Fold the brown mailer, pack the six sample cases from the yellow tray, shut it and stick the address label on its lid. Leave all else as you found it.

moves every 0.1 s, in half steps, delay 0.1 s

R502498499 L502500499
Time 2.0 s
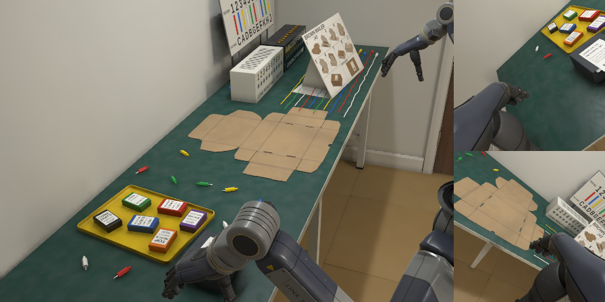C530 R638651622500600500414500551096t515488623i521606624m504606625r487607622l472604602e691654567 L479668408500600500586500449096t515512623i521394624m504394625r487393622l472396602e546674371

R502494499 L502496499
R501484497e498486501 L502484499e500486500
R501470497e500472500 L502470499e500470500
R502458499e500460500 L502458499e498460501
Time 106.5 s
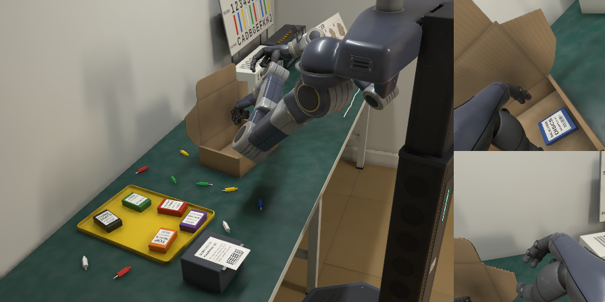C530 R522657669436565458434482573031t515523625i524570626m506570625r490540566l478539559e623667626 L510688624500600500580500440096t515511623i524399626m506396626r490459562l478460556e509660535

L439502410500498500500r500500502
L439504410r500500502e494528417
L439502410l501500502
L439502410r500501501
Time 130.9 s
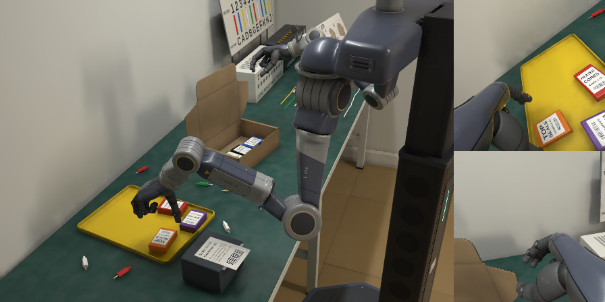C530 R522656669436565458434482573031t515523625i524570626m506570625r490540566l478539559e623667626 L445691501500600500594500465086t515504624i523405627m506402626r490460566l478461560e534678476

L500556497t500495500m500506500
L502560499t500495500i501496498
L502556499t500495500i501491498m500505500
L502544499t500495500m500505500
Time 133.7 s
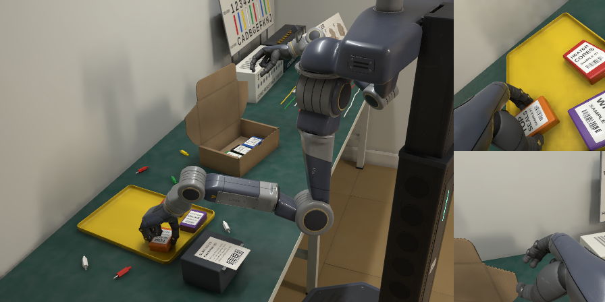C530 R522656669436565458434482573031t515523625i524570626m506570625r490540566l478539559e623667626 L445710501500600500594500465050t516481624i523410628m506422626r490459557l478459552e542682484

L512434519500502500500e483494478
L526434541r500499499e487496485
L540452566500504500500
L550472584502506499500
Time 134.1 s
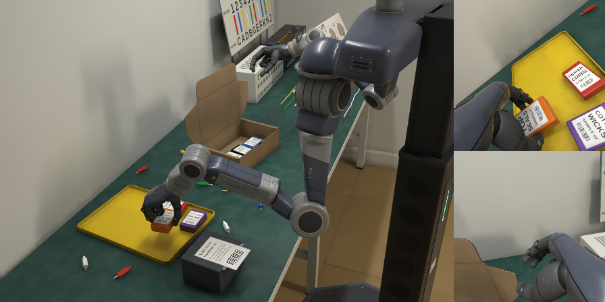C530 R522656669436565458434482573031t515523625i524570626m506570625r490540566l478539559e623667626 L448697507500600499593500464050t516481624i523410628m506422626r490458556l478458551e539681481

L554482591502506499500
L554484591500506500500
L554484591500506500500
L554484591500506500500
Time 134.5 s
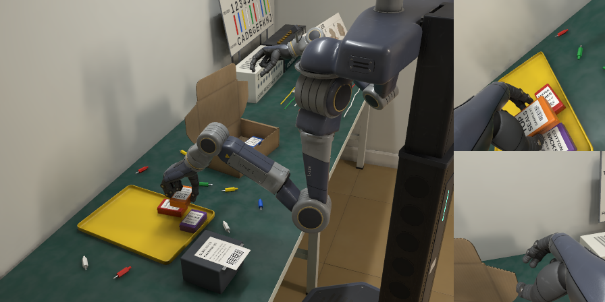C530 R522656669436565458434482573031t515523625i524570626m506570625r490540566l478539559e623667626 L460693528500600499592500460050t516481624i523410628m506422626r490458556l478458551e542682487

L552484590500506500500e479496494
L552486590502508499500e463494488
L551484591502508499500
L551486591502506499500
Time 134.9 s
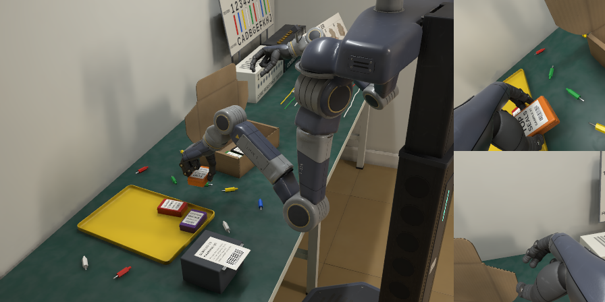C530 R522656669436565458434482573031t515523625i524570626m506570625r490540566l478539559e623667626 L472689548500600500589500455050t516481624i523410628m506422626r490458556l478458551e539682487

L551488591500506500500
L551490591500506500500
L551494594502506499500e425476539
L549498595502506499500e430474551
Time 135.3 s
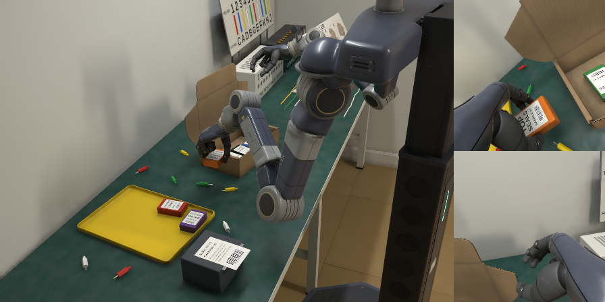C530 R522656669436565458434482573031t515523625i524570626m506570625r490540566l478539559e623667626 L483687569500600499587500451050t516481624i523410628m506422626r490458556l478458551e523678491

L546500595503506500500e442472564
L546500595503506500500e453472573
L549500595502508499500e464470580
L549498595500508500500e475468583
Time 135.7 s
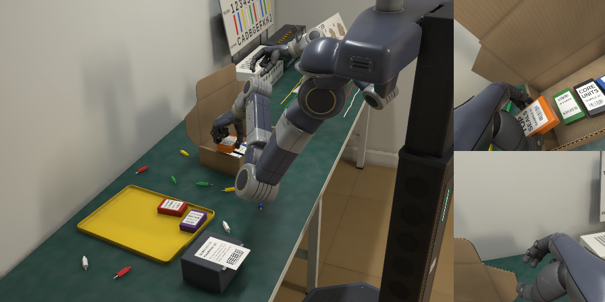C530 R522657669436565458434482573031t515523625i524570626m506570625r490540566l478539559e623667626 L494687591500600499585500447050t516481624i523410628m506422626r490458556l478458551e510672504

L548498594501506502500e485466585
L548500594503506500500e493466583
L548500594502506499500e502464584
L545502591502506499500e510464581
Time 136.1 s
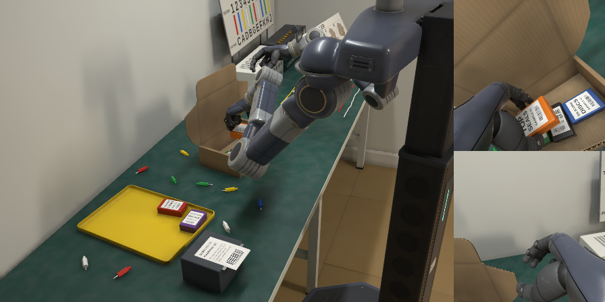C530 R522656669436565458434482573031t515523625i524570626m506570625r490540566l478539559e623667626 L504687612500600499582500443050t516481624i523410628m506422626r490458556l478458551e506665524

L539524580503506500500e519474564
L530548564503506500500
L515564535
L502566509
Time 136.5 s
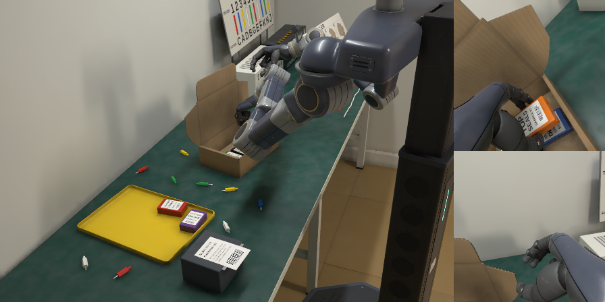C530 R522656669436565458434482573031t515523625i524570626m506570625r490540566l478539559e623667626 L513695629500600499580499440050t516481624i523410628m506422626r490458556l478458551e510659538

L497554497
L497536497
L500518497
L500504497500500500500
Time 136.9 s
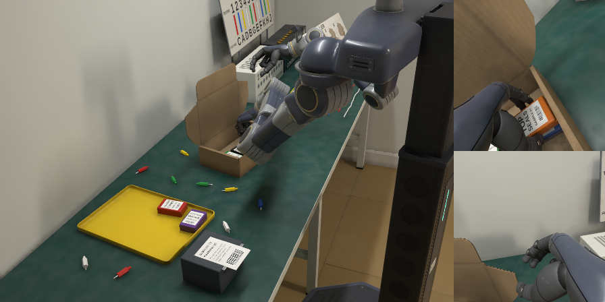C530 R522656669436565458434482573031t515523625i524570626m506570625r490540566l478539559e623667626 L512705630500600500580500440050t516481624i523410628m506422626r490458556l478458551e513661537

hold
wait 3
L499498496
hold
hold
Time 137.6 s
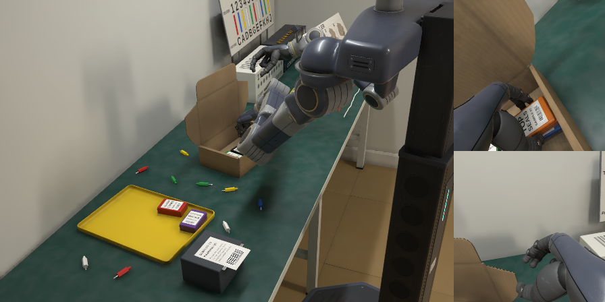C530 R522656669436565458434482573031t515523625i524570626m506570625r490540566l478539559e623667626 L512705629500600500580500440050t516481624i523410628m506422626r490458556l478458551e513662537

hold
Lt499492499m500508498
L500496497t500501500m500501500
L500494497t500501500i500498500m500499500
L500490497t500502500i500497500m500497500
L502476496t500503500i500497500m500496500
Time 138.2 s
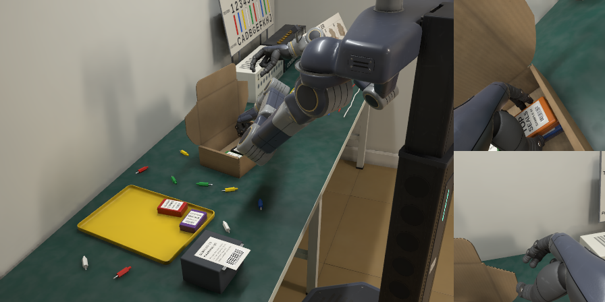C530 R522656669436565458434482573031t515523625i524570626m506570625r490540566l478539559e623667626 L512704629500600500580500440055t516484624i523408628m506420626r490458556l478458551e513662537

L503456495t500512500i500495499m500488500r500501502l500501501
L503434492t499522500i500492498m500480500r500503503l500500503e485480510
L501424483500502500500t499523499i500490497m500478499r500501506l500501503e480480507
L487438455500514500500t499516498i500492497m500486499r500501504l501502506
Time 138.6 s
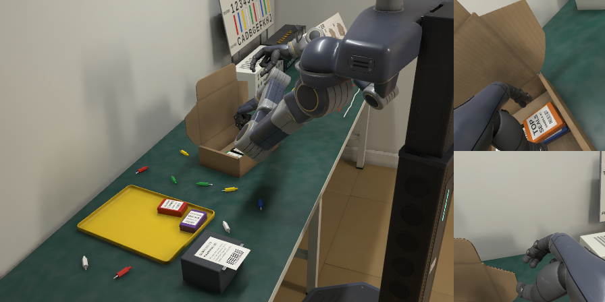C530 R522656669436565458434482573031t515523625i524570626m506570625r490540566l478539559e623667626 L513693628500600500580500440082t515500625i523402627m506404626r490460558l478458553e511660538

L471464424500526500500i500494498r500500503
L459486405500530500500i500494498r500500502l500500503
L455498401497532500500r500500502l500500502e486536393
L457502402497534500500r500500502e496532392
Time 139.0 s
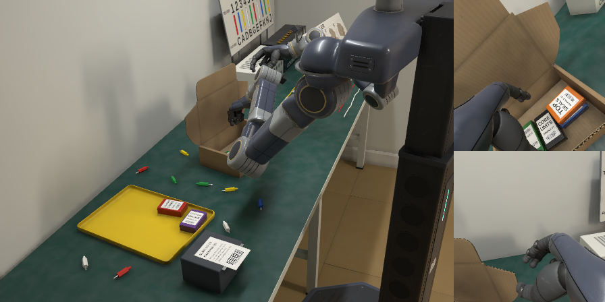C530 R522656669436565458434482573031t515523625i524570626m506570625r490540566l478539559e623667626 L506687612500600500567500426096t515511623i523398626m506395625r490460563l478460558e505664524

L460502402500534500500r500500502e511530392
L458502401500534500500r500500502
L455502401500532500500
L455502401500532500500
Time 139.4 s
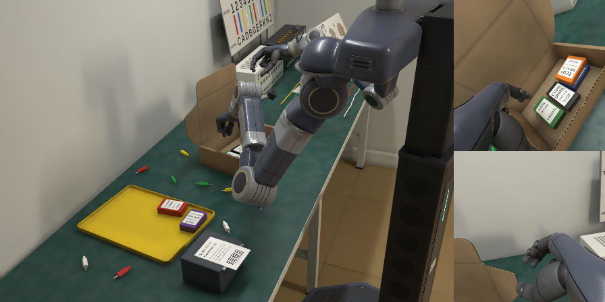C530 R522656669436565458434482573031t515523625i524570626m506570625r490540566l478539559e623667626 L496687591500600500546500411096t515511623i523398625m506395625r490460565l478460559e508671500

L457502402497534500500l500501501e530508428
L455502401497534500500e521500436
L455504401497534500500e519498443
L457510399499534498500e517494450
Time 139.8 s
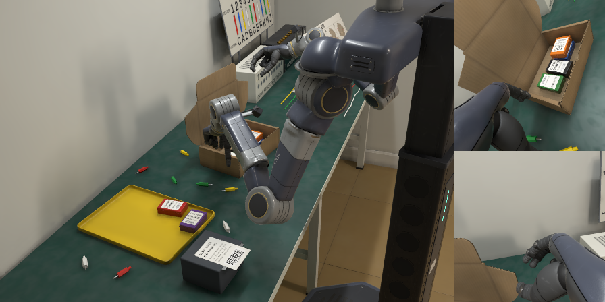C530 R522656669436565458434482573031t515523625i524570626m506570625r490540566l478539559e623667626 L486688569500600501522501402096t515511623i523397625m506395625r490460566l478461560e516674483

L457514399499534498500e512490453
L458518401498536501500e504486456
L460522402498538501500
L461524404497536500500
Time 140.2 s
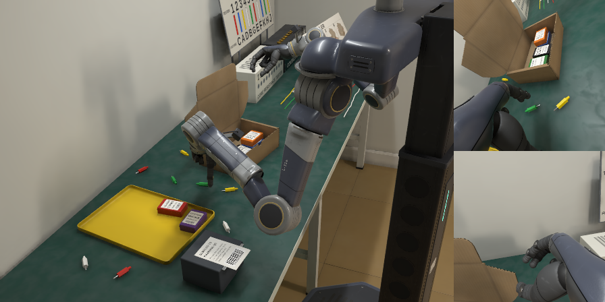C530 R522656669436565458434482573031t515523625i524570626m506570625r490540566l478539559e623667626 L477691548500600501495501400096t515511623i523397625m506395625r490460566l478461560e520673473

L461522407499536498500
L462520411500534500500
L467520420498530501500
L476516436498524501500
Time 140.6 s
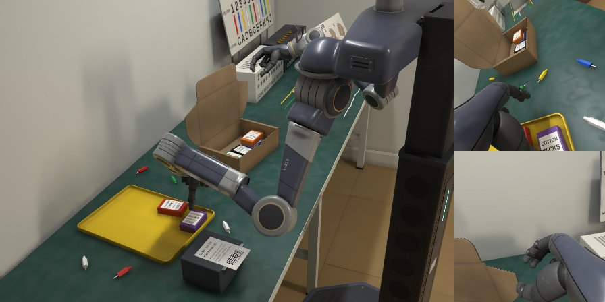C530 R522656669436565458434482573031t515523625i524570626m506570625r490540566l478539559e623667626 L468696528500600501469500405096t515511623i523397625m506395625r490460566l478461560e517668465

L482510452500518500500
L490504474500510500500e487484488
hold
hold
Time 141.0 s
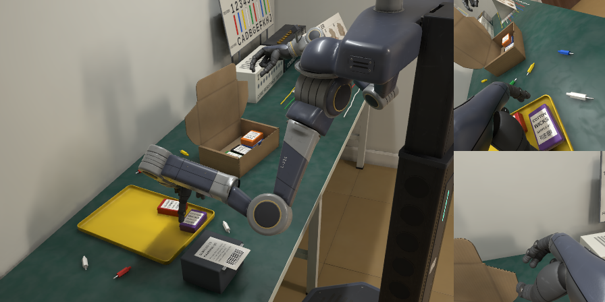C530 R522656669436565458434482573031t515523625i524570626m506570625r490540566l478539559e623667626 L464698520500600501459501409096t515511623i523397625m506395625r490460566l478461560e515664462

hold
hold
hold
L504500502
hold
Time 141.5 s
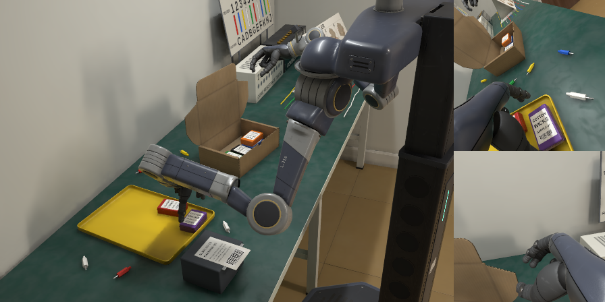C530 R522656669436565458434482573031t515523625i524570626m506570625r490540566l478539559e623667626 L464698520500600500459500409096t515511623i523397625m506395625r490460566l478461560e514664462

hold
hold
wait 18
L502516499t500490501i501504500m500505500
L503534500
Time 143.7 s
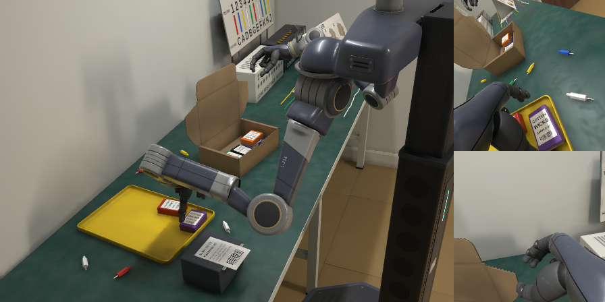C530 R522656669436565458434482573031t515523625i524570626m506570625r490540566l478539559e623667626 L464699520500600500459500409096t515511623i523397625m506395625r490460566l478461560e515664462

L501544502t500491501i500503500m500505500
L501544502t500493500m500505500
L503536500t500493500i500497498m500505500
L502526499t500494500i501496498m500505500
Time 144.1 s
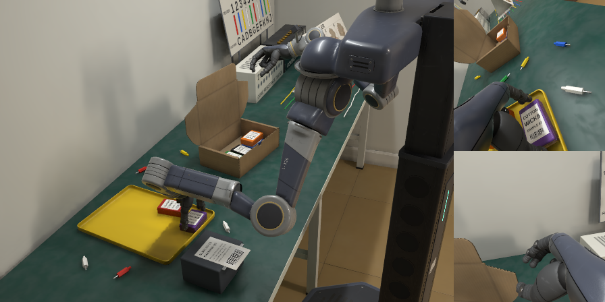C530 R522656669436565458434482573031t515523625i524570626m506570625r490540566l478539559e623667626 L464708521500600500459500409080t515499624i523405627m506402625r490460566l478461560e517667464

L502514499t500499500i501491497m500505500
L502506499m500505500
Li500494498m500505500
Lt500497500m500501500
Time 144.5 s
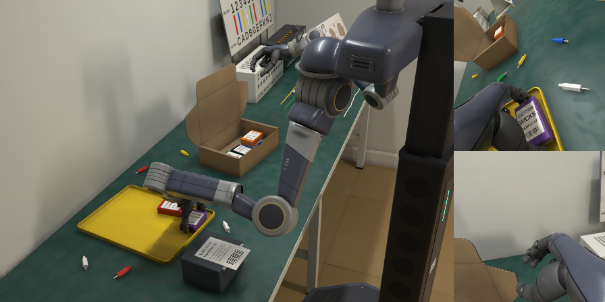C530 R522656669436565458434482573031t515523625i524570626m506570625r490540566l478539559e623667626 L465711521500600500459500409080t515498624i524400626m506407625r490460566l478461560e518668464

Lt500488501i500501500m500504500r500500499l501499499
Lt501480500i500504501m500507500r500500497l501500497
Lt501476499i500506501m500510499l501500497
Lm500511500r500500497l501500497
L502496499500502500500r500500497l501500497
